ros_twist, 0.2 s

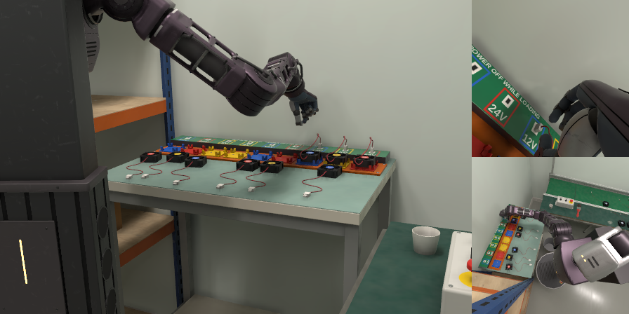R 449 -534 99, -3 -19 -98, 91 -40 5, 8, tips 14 24 91, 15 54 92, 5 36 62, -8 34 55, -18 33 50. Base. Camera -962 -442 379, 97 7 -25, 6 -100 -3

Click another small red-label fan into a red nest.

twist: {linear: {x: -0.110, y: 0.153, z: 0.026}, angular: {x: 0.53, y: -0.08, z: 0.04}}
gripper: {position: 0.008}
thumb: {thumb_x: 0.000, thumb_y: 0.000, thumb_z: 0.000}
index: {index_x: 0.000, index_y: 0.000, index_z: 0.000}
middle: {middle_x: 0.000, middle_y: 0.000, middle_z: 0.000}
ring: {ring_x: 0.000, ring_y: 0.000, ring_z: 0.000}
little: {little_x: 0.000, little_y: 0.000, little_z: 0.000}
cmd_vel: {linear: {x: 0.000, y: 0.000}, angular: {z: 0.00}}
